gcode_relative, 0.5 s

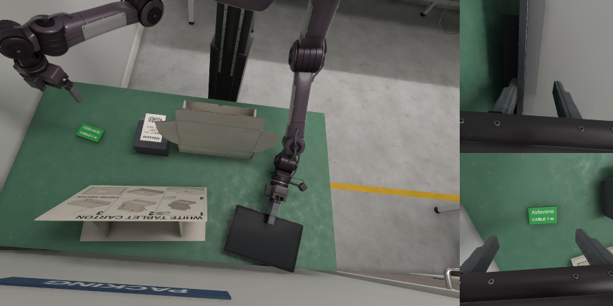R 395 -429 231, 0 0 -100, 0 100 0, 110. L 545 336 65, 97 1 -26, 26 0 97, 47. Base. Camera 705 138 931, -38 0 -93, -28 95 11

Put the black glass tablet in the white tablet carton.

T2 G91 G1 X-0.4 Y-0.1 Z0.0 A0.0 B-0.4 C0.0 S3.9
